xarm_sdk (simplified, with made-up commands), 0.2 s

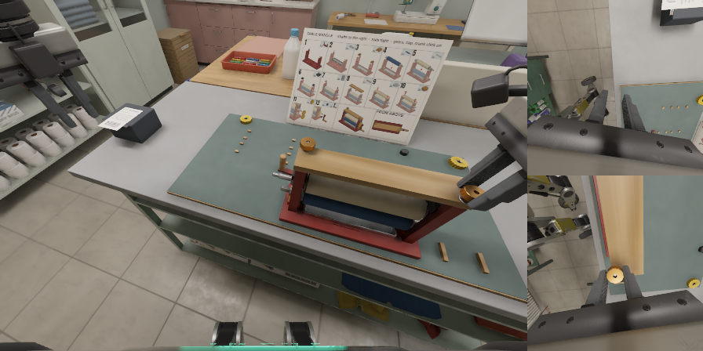R 275 -308 1083, 0 0 -100, 98 -21 0, 27. L 420 330 1119, 0 0 -100, 82 -57 0, 26. Base. Head 0 50. Camera 117 0 1310, 64 0 -77, 0 -100 0
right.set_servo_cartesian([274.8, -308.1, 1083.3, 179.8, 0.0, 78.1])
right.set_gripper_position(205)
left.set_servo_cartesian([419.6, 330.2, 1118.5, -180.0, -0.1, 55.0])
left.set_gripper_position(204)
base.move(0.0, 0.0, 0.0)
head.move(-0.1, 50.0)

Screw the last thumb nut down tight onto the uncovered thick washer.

right.set_servo_cartesian([273.7, -308.1, 1082.4, 179.8, 0.0, 66.7])
right.set_gripper_position(321)
left.set_servo_cartesian([419.5, 330.0, 1118.5, -180.0, -0.2, 55.0])
